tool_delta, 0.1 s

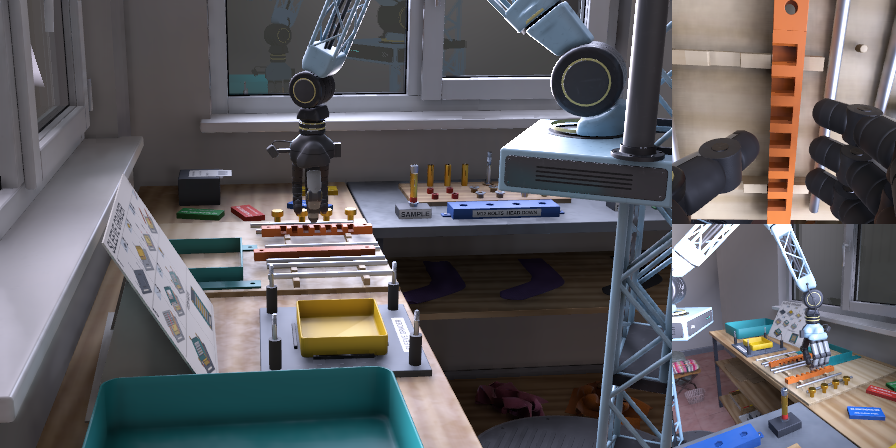R -52 542 2019, 0 100 4, -11 -4 99, 38, tips 0 -31 176, 30 29 178, 0 30 178, -30 30 178. Base. Camera 627, 0 28 96, 100 0 0

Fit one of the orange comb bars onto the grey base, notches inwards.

R494500510500500500501t500500500i500500500m500499500r500500500 B500500500
